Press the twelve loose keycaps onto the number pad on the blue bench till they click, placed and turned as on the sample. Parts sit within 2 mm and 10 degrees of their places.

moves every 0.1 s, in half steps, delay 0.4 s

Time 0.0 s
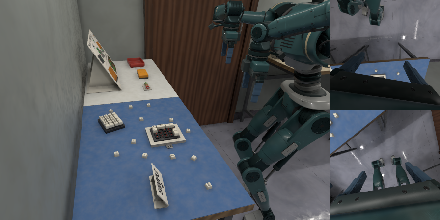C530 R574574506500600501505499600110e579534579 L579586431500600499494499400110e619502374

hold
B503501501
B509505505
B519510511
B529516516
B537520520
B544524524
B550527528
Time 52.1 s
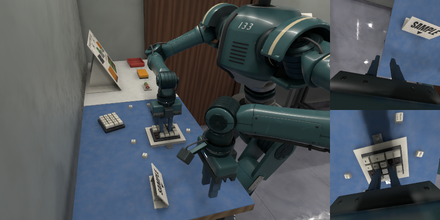C530 R503626428500600500597500526022e491572502 L530611343500600500475500597030e597543311

hold
hold
hold
hold
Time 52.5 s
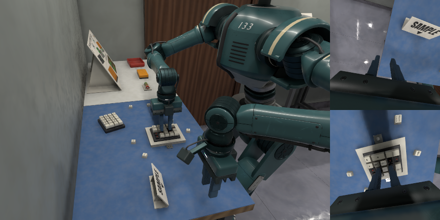C530 R503623428500600500597500526022e490571502 L530611343500600500475500597030e597543311

hold
R500502500
R500508500
R501516501
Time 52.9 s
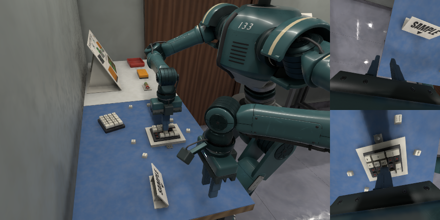C530 R502623428500600500597500526000e490571502 L530611343500600500475500597030e597543311

R501518501
R500520500
hold
hold
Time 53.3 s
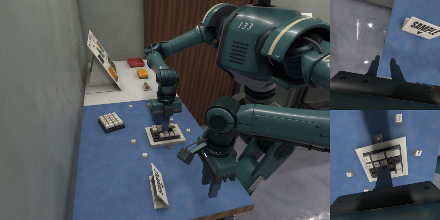C530 R503624428500600500597500526000e490571502 L530611343500600500475500597030e597543311

R501500501
R498482504500502500500
R484474523500504500500
R464478547500508500530
R443490577500510500500
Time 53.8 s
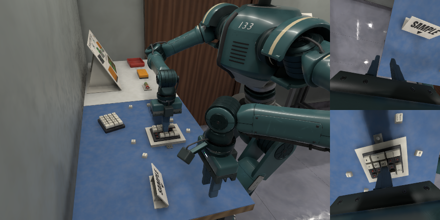C530 R502624428500600500597500526000e491571502 L530611343500600500475500597030e597543311

R426498599500512500500
R421500609500514500500
R420500610500514500500
R421500609501514501500
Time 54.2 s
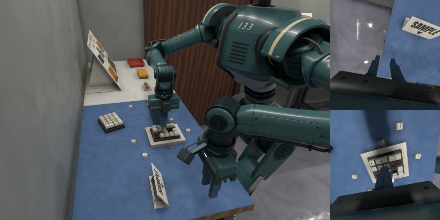C530 R499621433500600500597500523004e490569508 L530611343500600500475500597030e597543311

R420500607501514501500
R421502609500514500500
R423506605500514500500
R439522584501512501500
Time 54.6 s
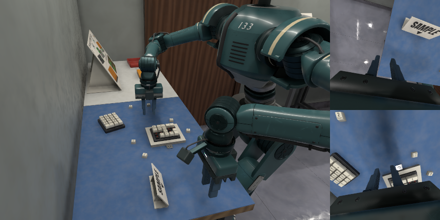C530 R483620456500600500599500513030e494563530 L530611343500600500475500597030e597543311

R458538558501510501500
R479538530501508501500
R493526510
R500514500500502500500
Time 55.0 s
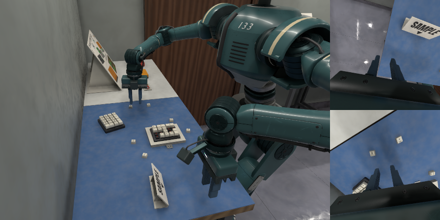C530 R466621479500600499600500502030e501558545 L530611343500600500475500597030e597543311

hold
hold
hold
hold
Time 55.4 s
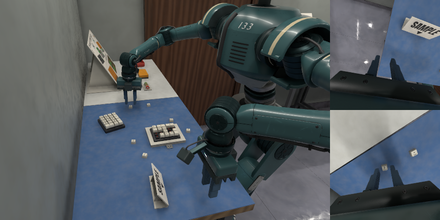C530 R460628487500600500600500497030e504559547 L530611343500600500475500597030e597543311

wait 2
R499510499
R497520500
R499524501
R499520501500500500494
R500512500
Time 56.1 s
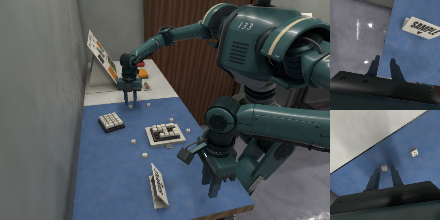C530 R460628487500600500600500496030e504560547 L530611343500600500475500597030e597543311

hold
R500506500
R500506500500500500489
hold
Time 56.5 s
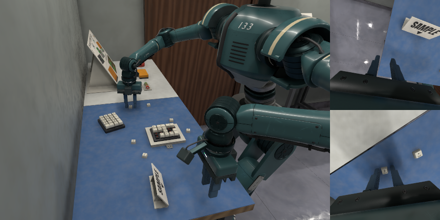C530 R460633487500600500600500496028e504561546 L530611343500600500475500597030e597543311

hold
hold
R500502500500496500494
R503482497500480500500
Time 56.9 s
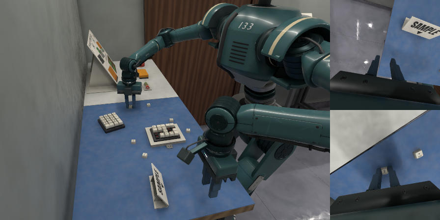C530 R460633487500600500600500496018e503561546 L530611343500600500475500597030e597543311

R509460489500462500500
R527448464500444500500
R549450438500430500500
R565466420500424500500
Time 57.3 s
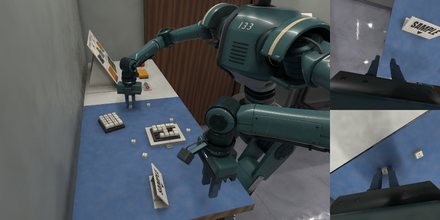C530 R460633487500600500600500497017e503561546 L530611343500600500475500597030e597543311

R574484412500424500500e470502456
R575494408500424500500e467506446
R575498408499424499500
R577500409500426497500
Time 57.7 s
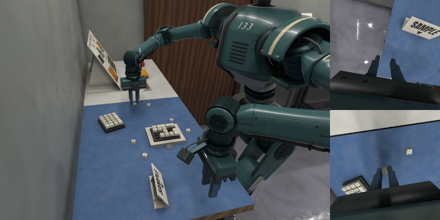C530 R468622477499600500590501543017e502559545 L530611343500600500475500597030e597543311

R578500408500426500500
R577500407500424500500
R574500409499426499500
R566500422499434499500
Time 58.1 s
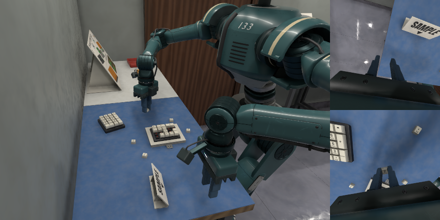C530 R484621458500600500553500585017e495560534 L530611343500600500475500597030e597543311

R555500435500446500500
R537500455500462500500
R524500473500478500500
R510500488497490500500
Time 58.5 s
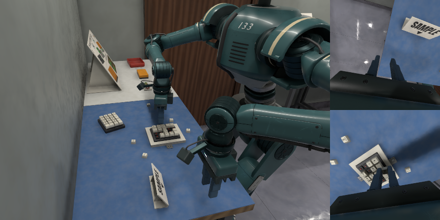C530 R500621438500600500500500600017e489563514 L530611343500600500475500597030e597543311

hold
hold
hold
hold
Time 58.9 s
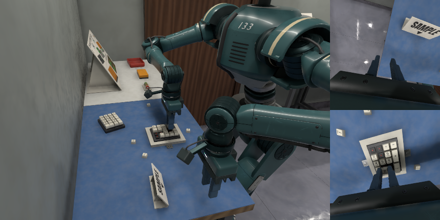C530 R507621429500600501475499597017e487564502 L530611343500600500475500597030e597543311

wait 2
R500506500
R500512500
R501514499
R500512500
R500508500
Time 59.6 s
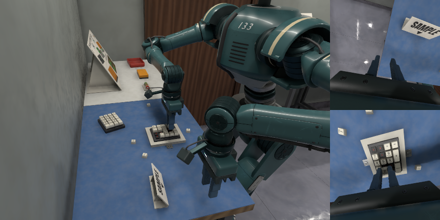C530 R507621429500600500474500597017e487564502 L530611343500600500475500597030e597543311

R500504500501500499510
R500500500501500499504
hold
R500500500
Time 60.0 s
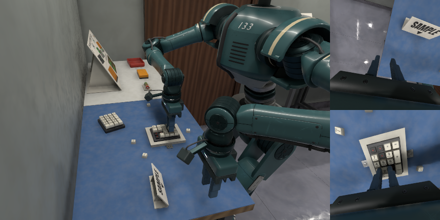C530 R507624429500600500474500597017e488565502 L530611343500600500475500597030e597543311

R500500500
R500496500
R500492500
R500494500
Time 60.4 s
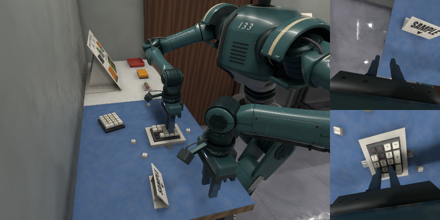C530 R507624429500600500474500597021e488565501 L530611343500600500475500597030e597543311

R501498501500500500479
hold
R500500500
hold
hold
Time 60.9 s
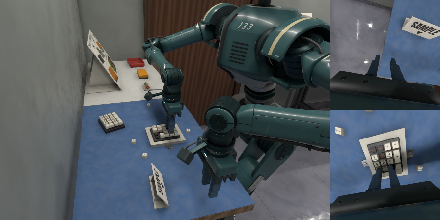C530 R507623429500600500474500597021e488565501 L530611343500600500475500597030e597543311

hold
hold
R500506500
R500514500
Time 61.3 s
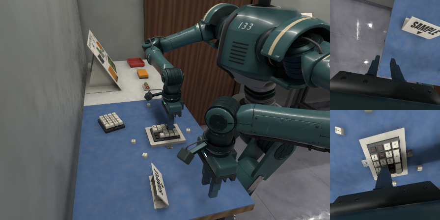C530 R507623429500600500474500597000e488565501 L530611343500600500475500597030e597543311

R500518500
R500518500
R500520500
hold
hold
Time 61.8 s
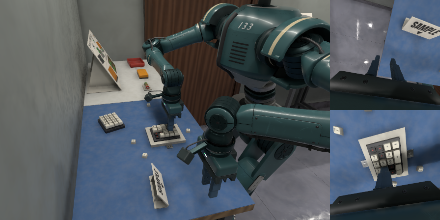C530 R507624429500600500474500597000e488565501 L530611343500600500475500597030e597543311

R500498500
R500482506500502500500
R503474530500506500500
R505478561500508500530
R508490597500512500500
R510502616500516500500
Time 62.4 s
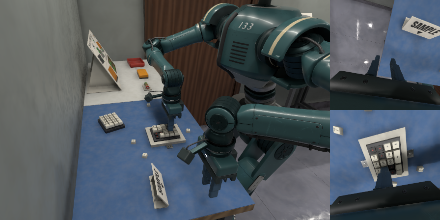C530 R507624429500600501474500597000e488565501 L530611343500600500475500597030e597543311

R510520602500516500500
R509536574500512500500
R504538537501508499500
R501528513501504499500
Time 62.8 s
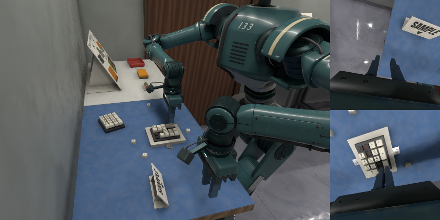C530 R508620438500600500479500598004e488563514 L530611343500600500475500597030e597543311

R499514501
hold
hold
hold
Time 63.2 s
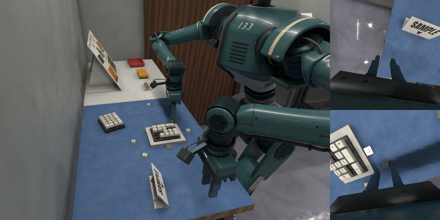C530 R510626458500600500490500599030e495563531 L530611343500600500475500597030e597543311

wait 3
R499512501
R496522501500498500500
R497524500
R500518500500498500494
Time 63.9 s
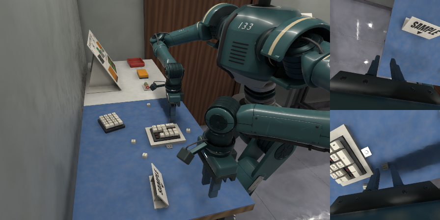C530 R510628458500600500490500600030e495564531 L530611343500600500475500597030e597543311

R500512500
hold
hold
R500502500500500500489
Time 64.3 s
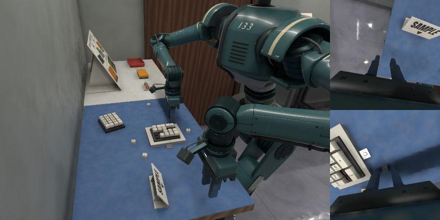C530 R509632458500600500489500599030e495565531 L530611343500600500475500597030e597543311

hold
hold
hold
R500500500499506499494
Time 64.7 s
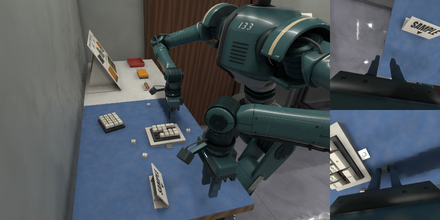C530 R509633458500600501489499599024e496566531 L530611343500600500475500597030e597543311

R500490500499528499500
R499476499500554500500
R499462496501578501500
R496456490500596500500
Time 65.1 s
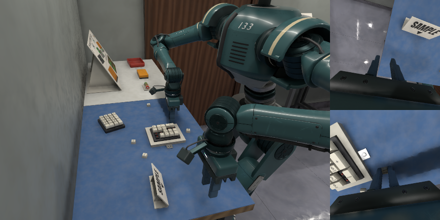C530 R509633458500600500489499599017e496566531 L530611343500600500475500597030e597543311

R492460477501604499500
R486466464501606499500
R481480450500606500500
R478494444500606500500
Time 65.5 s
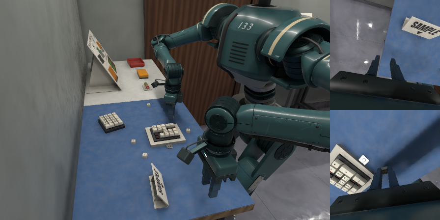C530 R509627458500600500534500594017e496567532 L530611343500600500475500597030e597543311

R477500440500606500500
R477500440501606501500
R477500440501608501500
R477500440500608500500
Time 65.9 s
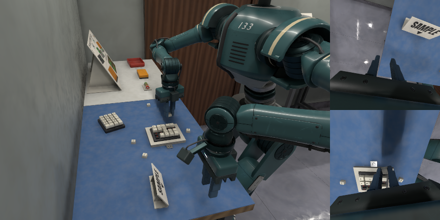C530 R506621449500600500591500542017e495570525 L530611343500600500475500597030e597543311

R477502440500606500500e498508442
R475502441500604500500e494496443
R478500447500592503500
R485500457500578503500
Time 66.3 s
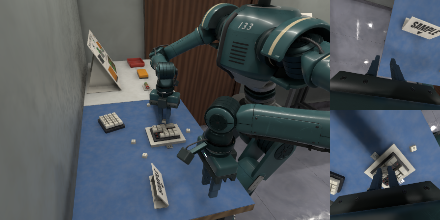C530 R501621436500600500593500464017e495577512 L530611343500600500475500597030e597543311

R490500471499554501500
R492500483500532500500
R496500493500514500500
hold
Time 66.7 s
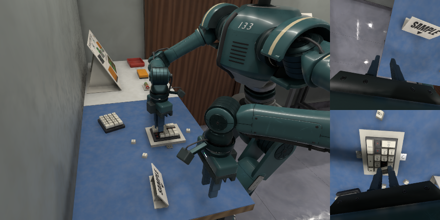C530 R496621424500600501546500411017e495579499 L530611343500600500475500597030e597543311

hold
R500500500
hold
hold
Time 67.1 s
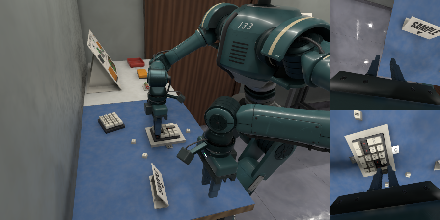C530 R495621421500600500526500403017e496580495 L530611343500600500475500597030e597543311

hold
R500510500
R500520500500502500500
R500522500
R500518500
R500512500
R500506500500500500510
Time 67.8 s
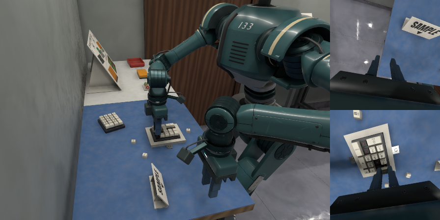C530 R495623421500600500526500403017e496581495 L530611343500600500475500597030e597543311

R500502500500500500504
hold
hold
R500498500
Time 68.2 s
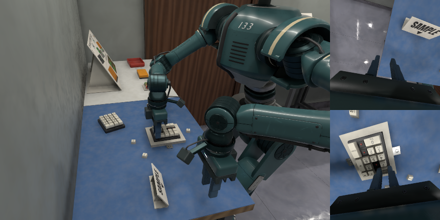C530 R495626421500600500525500403017e497582495 L530611343500600500475500597030e597543311

R500488500
R500478500
R500484500
R500494500500500500479
hold
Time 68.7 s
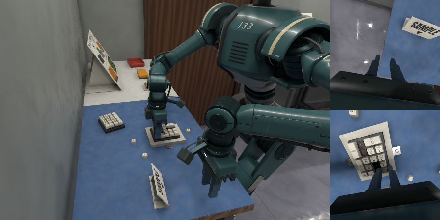C530 R495626421500600500525500403021e497582495 L530611343500600500475500597030e597543311

hold
hold
hold
R500508500
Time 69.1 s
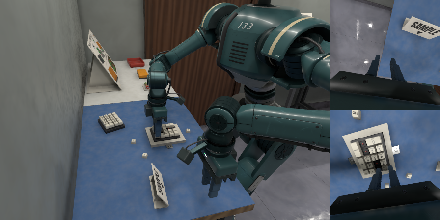C530 R495623421500600500525500403021e496581495 L530611343500600500475500597030e597543311

R500516500
R500518500
R500520500
hold
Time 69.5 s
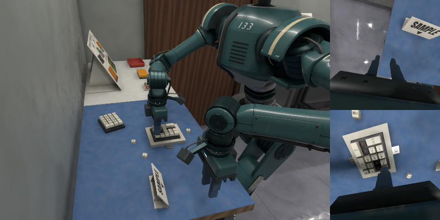C530 R495623421500600500525500403000e496581495 L530611343500600500475500597030e597543311

hold
R500500500
R497482497500502500500
R490474477500512500500
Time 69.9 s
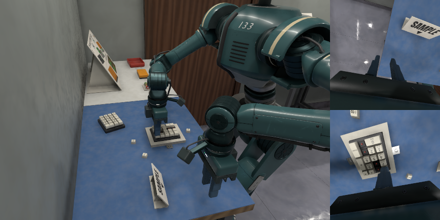C530 R495624421500600500525500403000e497581495 L530611343500600500475500597030e597543311

R479478454500524500530
R465492424500538500500
R454504406499544501500
R462522421499542501500
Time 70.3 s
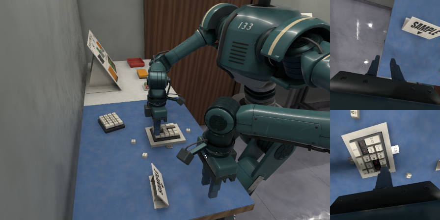C530 R494622420500600500524500403000e496581495 L530611343500600500475500597030e597543311

R474534448499536501500
R488534476499526501500
R495526491499516501500
hold
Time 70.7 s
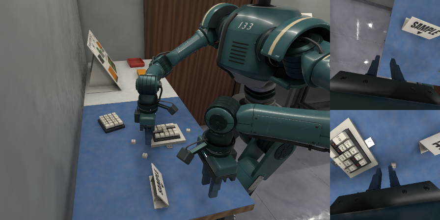C530 R487622404500600500496500400025e497578480 L530611343500600500475500597030e597543311

R500504500
hold
hold
hold
